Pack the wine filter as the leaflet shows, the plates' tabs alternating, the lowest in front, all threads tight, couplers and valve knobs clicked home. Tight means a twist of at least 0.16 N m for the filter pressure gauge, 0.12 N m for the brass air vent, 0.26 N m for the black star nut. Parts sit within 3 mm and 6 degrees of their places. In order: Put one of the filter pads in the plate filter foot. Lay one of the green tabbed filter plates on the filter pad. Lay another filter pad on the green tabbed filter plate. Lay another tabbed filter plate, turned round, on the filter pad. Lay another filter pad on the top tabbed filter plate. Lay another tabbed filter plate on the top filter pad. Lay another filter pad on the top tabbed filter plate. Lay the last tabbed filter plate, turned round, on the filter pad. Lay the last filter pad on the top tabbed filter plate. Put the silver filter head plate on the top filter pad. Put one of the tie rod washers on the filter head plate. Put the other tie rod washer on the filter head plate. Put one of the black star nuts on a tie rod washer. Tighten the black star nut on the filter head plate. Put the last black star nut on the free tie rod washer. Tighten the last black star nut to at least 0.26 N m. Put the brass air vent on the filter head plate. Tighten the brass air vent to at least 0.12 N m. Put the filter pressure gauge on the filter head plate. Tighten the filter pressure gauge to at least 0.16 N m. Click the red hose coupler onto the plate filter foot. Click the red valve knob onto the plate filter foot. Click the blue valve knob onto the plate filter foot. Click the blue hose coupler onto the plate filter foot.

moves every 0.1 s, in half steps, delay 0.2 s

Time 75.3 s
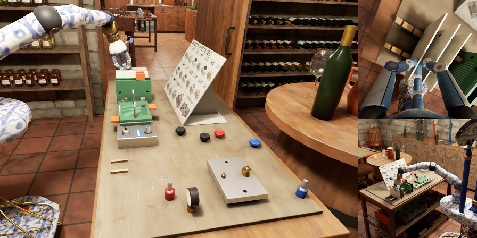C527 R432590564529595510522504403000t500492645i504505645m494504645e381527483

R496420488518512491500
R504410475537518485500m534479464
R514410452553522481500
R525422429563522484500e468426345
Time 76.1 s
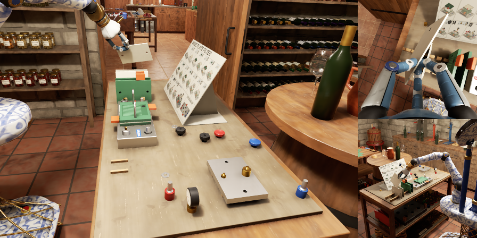C527 R438560548551572547506552415000t500492645i504505645m494505645e372504450

R511502447525516497500e438462504
R510504453519514499500e453472507
R507508452517514500500e485496476
R506510454517514500500e517522435
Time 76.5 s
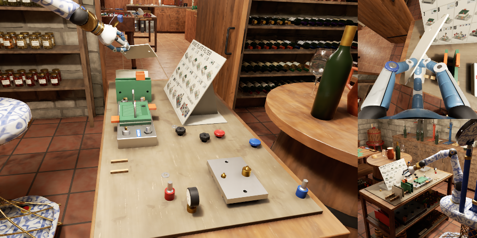C527 R442558533561555556498572431000t500492645i504505645m494504645e356493440

R512514432524524495500e550564379
R517516398534538489500e561604340
R519518374543550484500e552626342
R514524370541554482500e539624377
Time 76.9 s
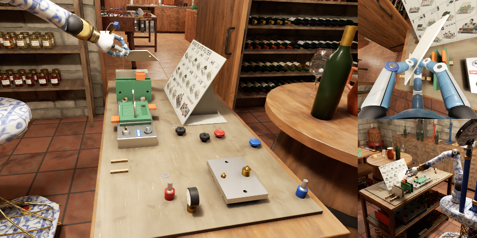C527 R443561520570546554490582443000t500492645i504505645m494504645e358497428

R509534374537558480500e533614413
R508544372533560478500
R506550376531558477500
R502554382527558475500
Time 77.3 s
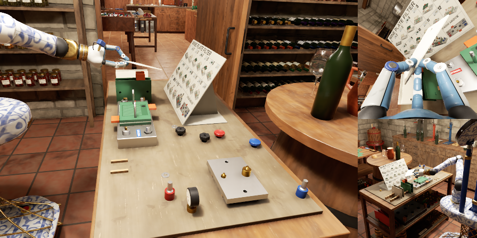C527 R447566493592523533486596474000t500492645i504505645m494504645e366521401

R500554398522552479500
R499550421517540483500
R499544448509528488500
R500542473502516493500
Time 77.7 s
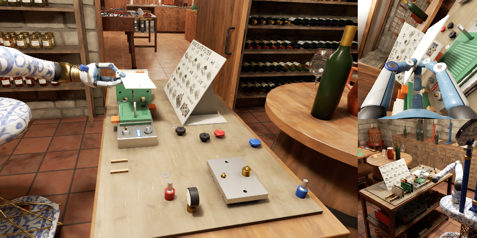C527 R447575469600504500496600497000t500492645i504505645m494504645e372540395

R501530492
R500514497
hold
hold
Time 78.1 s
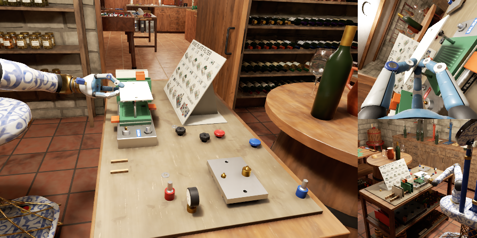C527 R447582464600500491500600500000t500492645i504505645m494504645e376549396

R500504500
R497514500493504498500
R494524499488506494500
R496524498489504496500
R499518498
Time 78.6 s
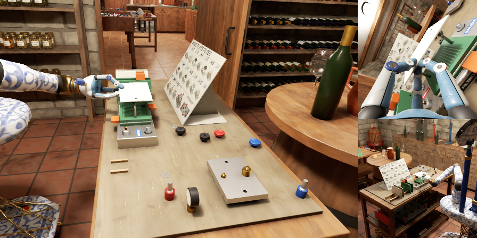C527 R447583464599499490501600498000t500492645i504505645m494504645e377550397

R500514500
R498514501
R498512501500500503500
R500510500499500508500
